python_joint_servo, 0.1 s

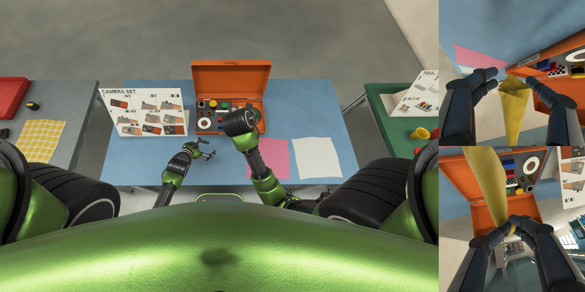R joints -34 -5 133 -48 -105 -65, 485 -80 347, 67 19 -72, -9 98 18, 0, tips 0 -4 146, 12 3 147, -12 6 148. L joints -16 -29 110 -5 -20 -112, 396 51 134, 36 -68 -64, 88 47 0, 46, tips 0 32 145, 12 -31 147, -12 -31 147. Torso joints 823. Base. Head 0 69. Camera 88 0 953, 36 0 -93, 0 -100 0
right.servo_j([-0.590, -0.083, 2.320, -0.835, -1.826, -1.129])
right.gripper.move(0.000)
right.move_thumb(0.000, -0.004, 0.146)
right.move_index(0.012, 0.003, 0.147)
right.move_middle(-0.012, 0.006, 0.148)
left.servo_j([-0.287, -0.514, 1.918, -0.085, -0.346, -1.962])
left.gripper.move(0.046)
left.move_thumb(0.000, 0.032, 0.145)
left.move_index(0.012, -0.031, 0.147)
left.move_middle(-0.012, -0.031, 0.147)
torso.move(0.823)
base.move(0.000, 0.000, 0.000)
head.move(0.000, 1.199)

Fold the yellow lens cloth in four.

right.servo_j([-0.592, -0.088, 2.321, -0.846, -1.807, -1.165])
right.move_thumb(0.000, 0.011, 0.138)
right.move_index(0.012, -0.008, 0.141)
right.move_middle(-0.012, -0.008, 0.142)
left.move_thumb(0.000, 0.033, 0.145)
left.move_index(0.012, -0.032, 0.147)
head.move(0.000, 1.197)
